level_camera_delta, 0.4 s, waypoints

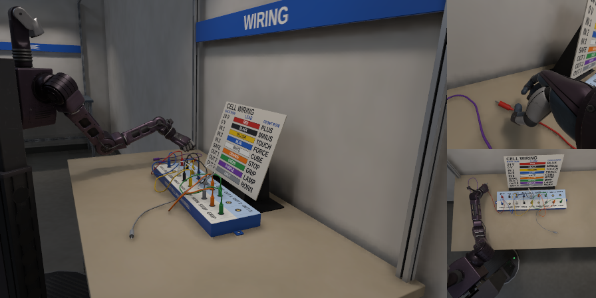R -162 414 1572, 27 86 43, 90 -7 -43, 12, tips 14 22 91, 15 57 92, 6 37 62, -8 34 55, -18 33 50. Base. Camera 481, 1 25 97, 100 -3 0

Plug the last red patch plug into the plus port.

R494521491505506507501t500500500i500500500m500500500r500500499l500500499 B500500500
